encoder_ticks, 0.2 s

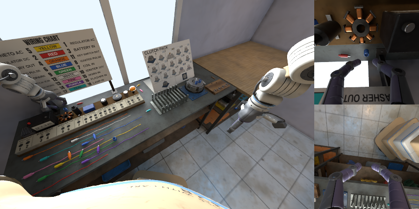R joints 110 42 -103 114 -83 12 27, 360 -280 950, -1 0 -100, -71 71 0, 24, tips 0 -21 146, 0 20 147. L joints 104 71 -122 70 -55 -3 40, 419 656 870, 28 23 -93, -64 77 0, 27, tips 0 22 146, 0 -22 147. Torso joints 490. Base. Head 8 49. Camera 99 12 1356, 64 9 -76, 14 -99 0
3297,2522,871,3349,1098,2186,2354,24,0,-21,146,0,20,147,3228,2855,655,2842,1418,2019,2506,27,0,22,146,0,-22,147,490,0,0,2048,2139,2609

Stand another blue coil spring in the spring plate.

3297,2522,871,3349,1098,2186,2354,24,0,-21,146,0,20,147,3171,2822,652,2784,1468,2049,2503,28,0,23,146,0,-22,146,490,0,0,2048,2138,2609
